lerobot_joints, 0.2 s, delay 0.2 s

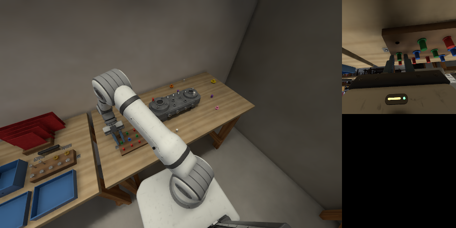R joints -25 53 89 13 76 14, 458 240 37, -65 -5 -76, 7 -100 1, 26. Torso joints 557. Base. Head -26 49. Camera -6 116 725, 59 -28 -76, -44 -90 0
{"j1.pos": -24.9, "j2.pos": 53.0, "j3.pos": 89.4, "j4.pos": 13.3, "j5.pos": 76.4, "j6.pos": 13.5, "grip.pos": 23, "t1.pos": 557.3, "forward.pos": 0.0, "left.pos": 0.0, "turn_left.pos": 0.0, "pan.pos": -25.9, "tilt.pos": 49.4}

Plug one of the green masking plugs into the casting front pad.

{"j1.pos": -24.8, "j2.pos": 53.3, "j3.pos": 89.3, "j4.pos": 13.3, "j5.pos": 76.3, "j6.pos": 13.5, "grip.pos": 0, "t1.pos": 557.3, "forward.pos": 0.0, "left.pos": 0.0, "turn_left.pos": 0.0, "pan.pos": -25.9, "tilt.pos": 49.4}
